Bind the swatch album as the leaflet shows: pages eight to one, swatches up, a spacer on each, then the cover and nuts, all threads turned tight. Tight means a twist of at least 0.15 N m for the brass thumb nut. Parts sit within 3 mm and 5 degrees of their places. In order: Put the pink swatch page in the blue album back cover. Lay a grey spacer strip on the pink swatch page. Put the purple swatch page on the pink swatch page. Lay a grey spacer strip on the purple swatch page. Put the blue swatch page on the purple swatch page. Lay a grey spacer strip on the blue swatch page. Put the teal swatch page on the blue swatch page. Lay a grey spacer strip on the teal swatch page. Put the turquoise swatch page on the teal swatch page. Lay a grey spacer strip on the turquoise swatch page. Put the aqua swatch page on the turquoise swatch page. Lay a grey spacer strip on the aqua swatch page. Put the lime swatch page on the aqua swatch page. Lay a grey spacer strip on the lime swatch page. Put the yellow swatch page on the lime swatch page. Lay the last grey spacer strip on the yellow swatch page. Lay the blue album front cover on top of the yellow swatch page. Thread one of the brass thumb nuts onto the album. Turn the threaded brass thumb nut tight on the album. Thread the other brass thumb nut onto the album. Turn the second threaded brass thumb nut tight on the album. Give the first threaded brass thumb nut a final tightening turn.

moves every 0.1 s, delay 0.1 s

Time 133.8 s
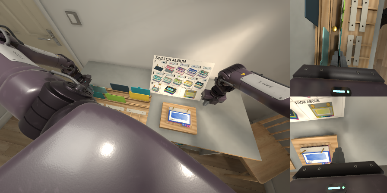C559 R595653329501600500598500480000e592550261 L402663360525597494480499402005e397537311 E539558

L500459496502501500500
L502452495504503499500
L504447496506505498500
L507447495508505497500
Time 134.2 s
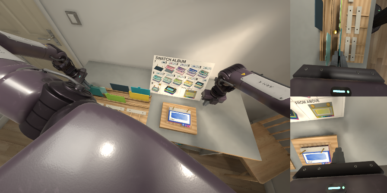C559 R595653329500600500598500480000e592550261 L402647359526597497477503403005e396527305 E539558

L521455493510506495500e497474465
L536467491512507494500
L547485490513507493500
L553499490512507492500
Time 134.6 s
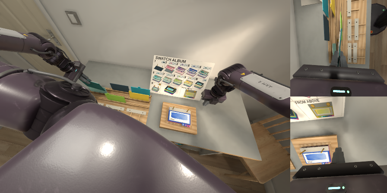C558 R595653329500600500598500480000e591550261 L416630356534593512468524408005e395513287 E539558

L556506490512507492500
L555506490512506492500
L555506489513506492500
L556505489513507493500
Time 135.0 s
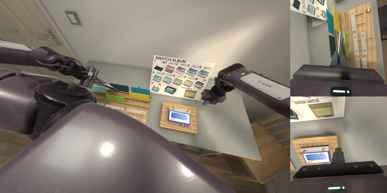C559 R595653329500600500598500480000e591550261 L440633352546585525463544418005e392517284 E539558

L556505489512507493500
L555505489512506492500
L555506489513506492500
L555506489513507492500
